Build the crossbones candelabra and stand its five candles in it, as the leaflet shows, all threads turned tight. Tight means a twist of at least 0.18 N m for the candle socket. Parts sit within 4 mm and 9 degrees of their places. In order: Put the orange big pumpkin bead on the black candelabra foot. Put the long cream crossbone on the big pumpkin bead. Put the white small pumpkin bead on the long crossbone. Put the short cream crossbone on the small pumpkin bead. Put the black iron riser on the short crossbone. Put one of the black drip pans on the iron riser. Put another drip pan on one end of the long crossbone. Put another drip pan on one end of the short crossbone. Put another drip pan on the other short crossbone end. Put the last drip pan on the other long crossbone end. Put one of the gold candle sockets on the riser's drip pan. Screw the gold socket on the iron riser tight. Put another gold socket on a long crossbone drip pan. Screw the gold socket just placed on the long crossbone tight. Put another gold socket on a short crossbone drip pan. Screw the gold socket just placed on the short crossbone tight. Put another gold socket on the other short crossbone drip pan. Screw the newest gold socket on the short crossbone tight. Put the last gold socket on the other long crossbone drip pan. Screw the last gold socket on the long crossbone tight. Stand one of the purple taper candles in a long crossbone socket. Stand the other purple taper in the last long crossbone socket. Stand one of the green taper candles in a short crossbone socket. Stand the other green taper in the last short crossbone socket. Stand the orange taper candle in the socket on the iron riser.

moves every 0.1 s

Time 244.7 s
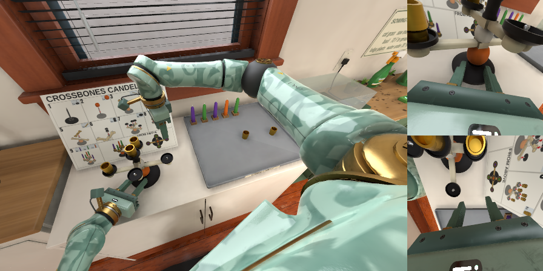C547 R467604348499600501444499583047e536551343 L440637318528530591596500471041e425616196 E463548

R551513517500468499500
R551513517500469499500
R552512517500469499500
R552513516500468499500
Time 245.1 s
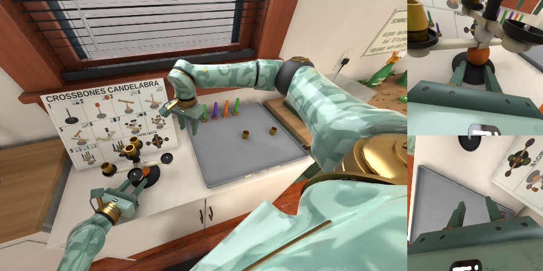C547 R490610355500600500412500548047e558550344 L440637318528530591596500471041e425616196 E463548

R552513516500468499500
R552513517500468499500
R552513517501468499500
R551513517501468500500
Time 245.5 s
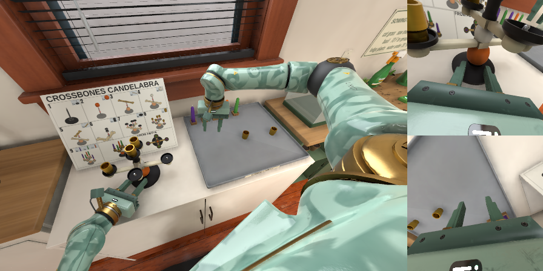C547 R513616362500600501400500501047e578549340 L440637318528530591596500471041e425616196 E463548

R551512517500468500500
R552513516500468499500
R551513516500469499500
R550512516501470499500
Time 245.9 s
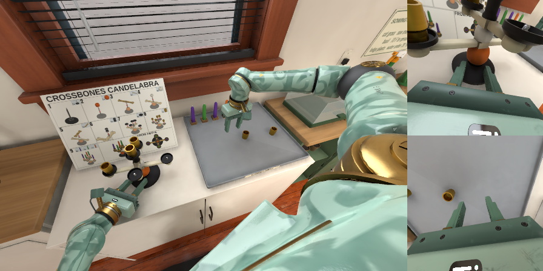C547 R536621368500600500411500455047e593548332 L440637318528530591596500471041e425616196 E463548

R545511515501472499500
R537509513500477499500
R526507509500484499500
R515504505500491500500
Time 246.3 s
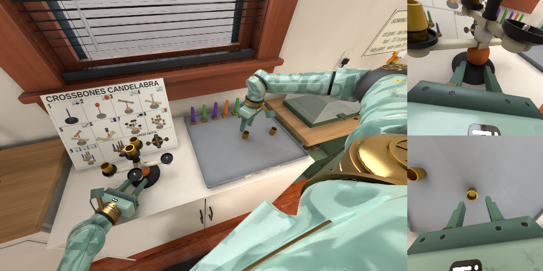C547 R550625373500600500429500430047e600547326 L440637318528530591596500471041e425616196 E463548

R507502503500495500500
R503501502500497500500
R502501501
hold
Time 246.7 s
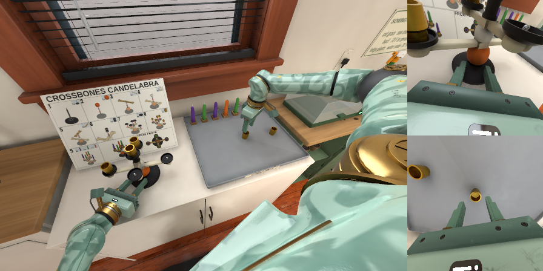C547 R552625373500600500431500427047e601547326 L440637318528530591596500471041e425616196 E463548

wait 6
R499500500
hold
hold
hold
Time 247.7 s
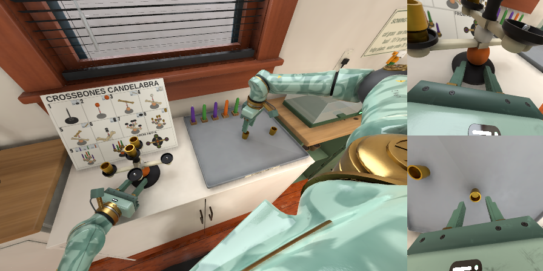C547 R552625373500600500431500427047e601547326 L440637318528530591596500471041e425616196 E463548

R500506500500499499500
R499513500
R499519499
R499521499
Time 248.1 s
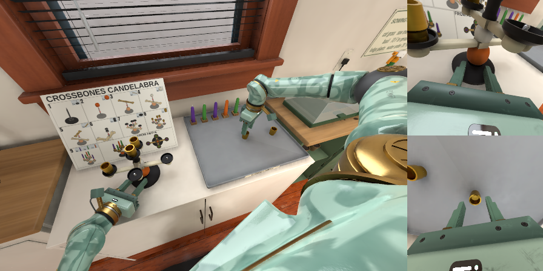C547 R552630373501600500432500427047e600548327 L440637318528530591596500471041e425616196 E463548

R500518500
R500512501
R500507501
R499505500
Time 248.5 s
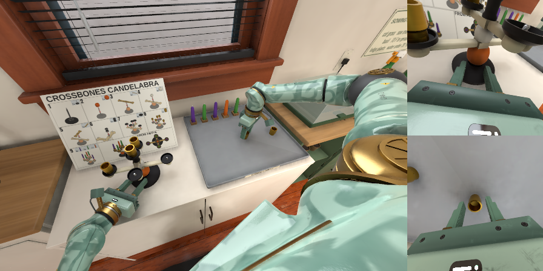C547 R552636373501600500432500427047e598550328 L440637318528530591596500471041e425616196 E463548

R499503500
hold
hold
R500500501500500500477
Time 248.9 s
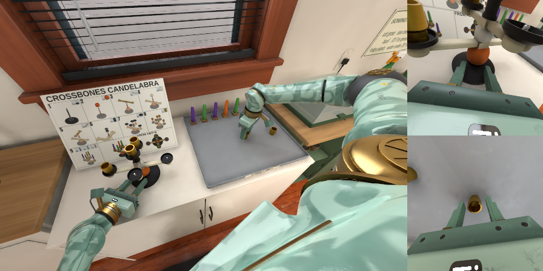C547 R551636372501600500432500427047e598550328 L440637318528530591596500471041e425616196 E463548

hold
hold
hold
R499496500
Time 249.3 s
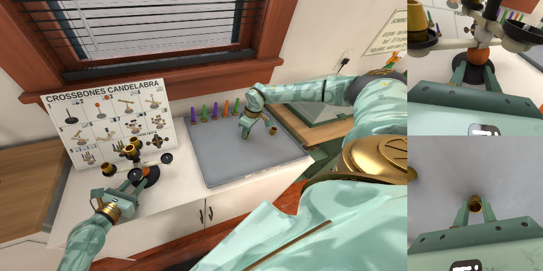C547 R552636373500600500432500427029e598550328 L440637318528530591596500471041e425616196 E463548

R499487500
R493481496
R483480489
R471482481500499500500
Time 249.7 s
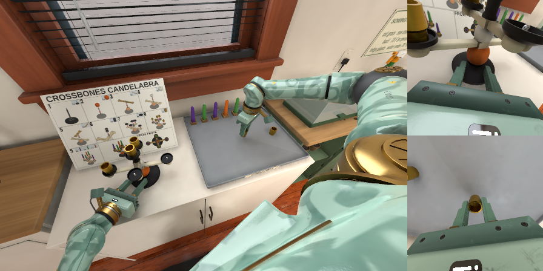C547 R546628369500600501432501427029e599549327 L440637318528530591596500471041e425616196 E463548

R460486475e489497509
R455488471499499500500
R454488469499498500500
R454489469
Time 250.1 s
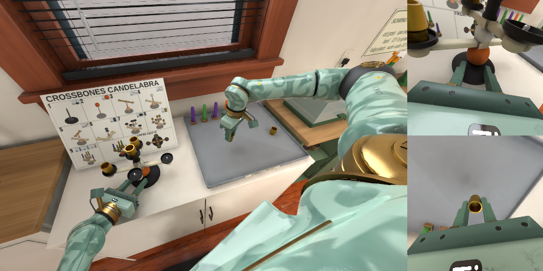C547 R527623356501600501434501425029e593548332 L440637318528530591596500471041e425616196 E463548

R454489470499499501500
R454489469499499501500
R454488469499498500500
R454488470e459498516
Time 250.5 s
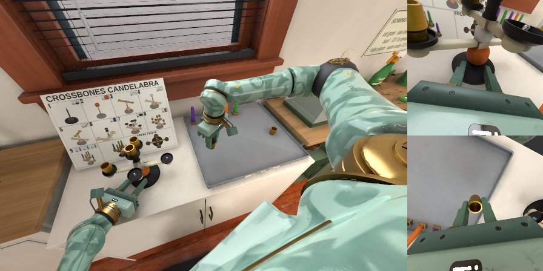C547 R507617343501600500435501424029e580549339 L440637318528530591596500471041e425616196 E463548

R454488470
R454489470500499501500
R454489469499498501500
R454488470499498500500
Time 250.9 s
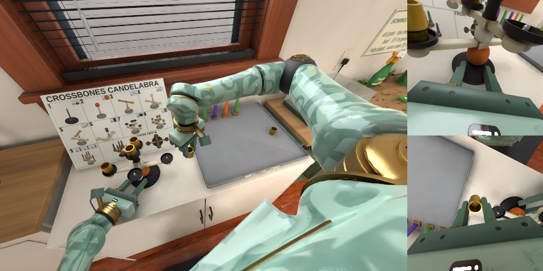C547 R489613331500600500437501423029e559549344 L440637318528530591596500471041e425616196 E463548

R454488470
R454488470500499501500
R455488470500498501500
R455489470499498500500
